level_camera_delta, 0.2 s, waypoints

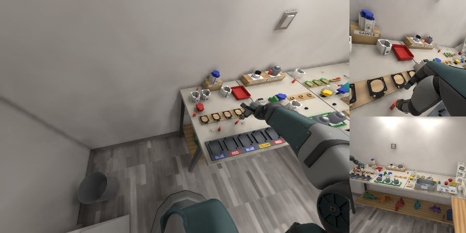R 390 542 387, -18 97 16, 66 0 75, 16, tips 15 25 124, 15 69 125, 7 43 74. Base. Head 76 55. Camera 633, 0 82 57, 100 0 0

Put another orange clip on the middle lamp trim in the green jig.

R503539498511520512500t500500500i500500500m499500500 B500500500 E497499
